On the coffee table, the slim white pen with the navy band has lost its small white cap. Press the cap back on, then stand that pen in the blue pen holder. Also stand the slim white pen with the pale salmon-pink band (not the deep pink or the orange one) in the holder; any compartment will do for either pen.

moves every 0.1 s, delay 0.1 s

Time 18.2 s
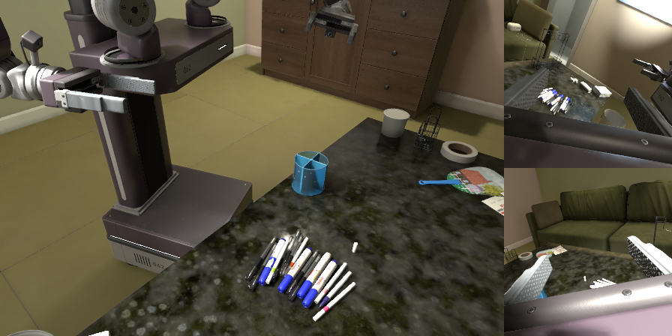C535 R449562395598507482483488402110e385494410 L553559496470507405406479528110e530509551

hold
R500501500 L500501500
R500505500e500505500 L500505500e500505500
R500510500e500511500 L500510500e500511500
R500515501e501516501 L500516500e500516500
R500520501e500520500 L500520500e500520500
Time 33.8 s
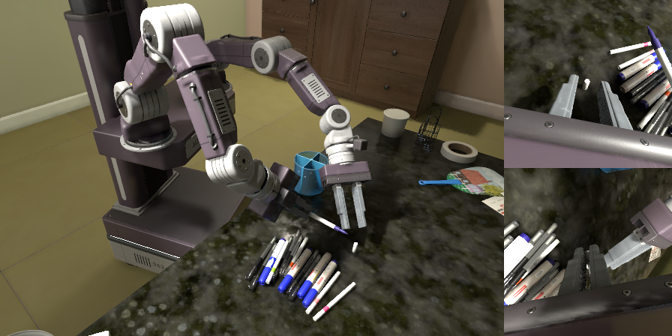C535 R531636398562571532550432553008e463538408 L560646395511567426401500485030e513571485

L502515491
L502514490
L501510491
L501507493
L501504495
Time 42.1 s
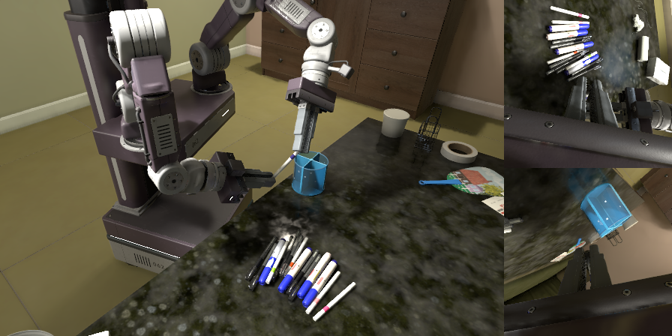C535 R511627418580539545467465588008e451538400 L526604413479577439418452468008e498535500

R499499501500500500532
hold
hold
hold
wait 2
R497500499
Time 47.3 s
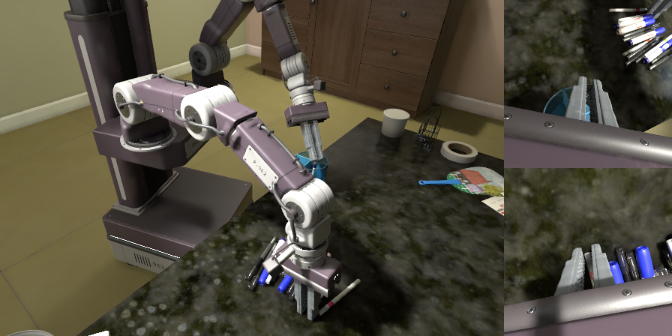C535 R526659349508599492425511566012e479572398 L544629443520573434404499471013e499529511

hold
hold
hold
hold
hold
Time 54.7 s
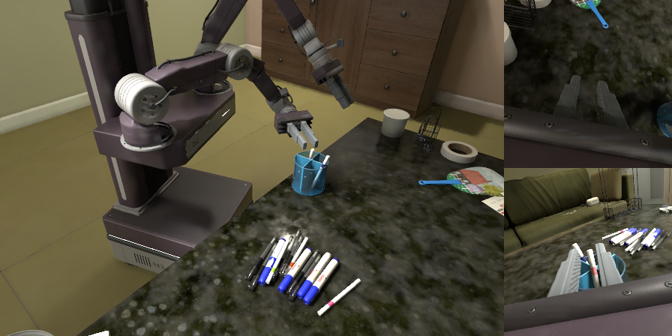C535 R541626459528508404404500472024e486577494 L579618508553573457438499421024e498523536

R495471513
R496462510
R497457505500500500536
R498464502
R499475500
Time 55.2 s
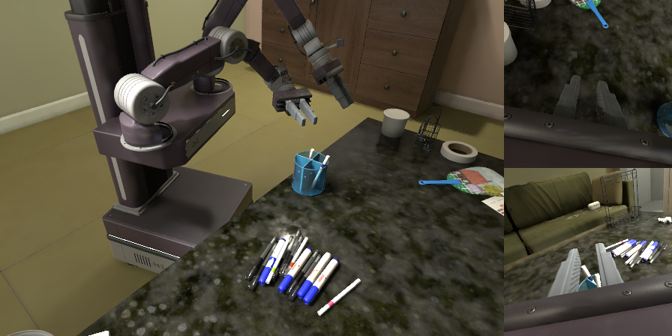C535 R540608463529509405404500471025e482566495 L579618508553573457438499421024e498523536

R500487500
hold
R499499499
hold
hold
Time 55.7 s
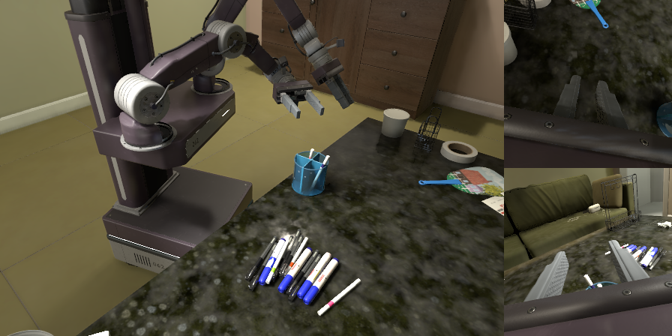C535 R540604463528509404404500472060e481562494 L579618508553573457438499421024e498523536

hold
hold
hold
hold
hold
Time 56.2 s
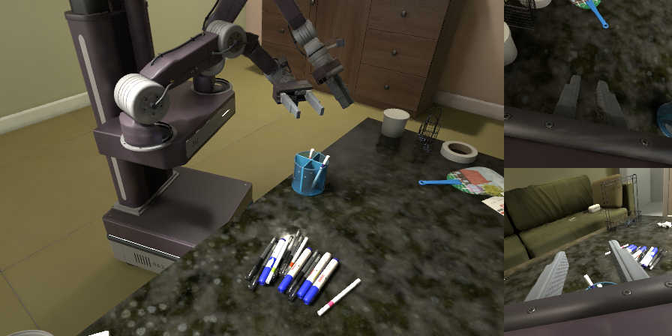C535 R540604463528508404404500472060e481562494 L579618508554573457438499421024e498523536

hold
hold
hold
hold
hold
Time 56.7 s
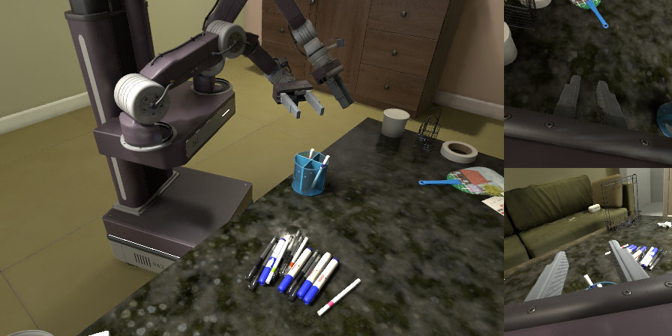C535 R540604463528508404404500472060e481562494 L579618508554573457438499421024e498523536

done
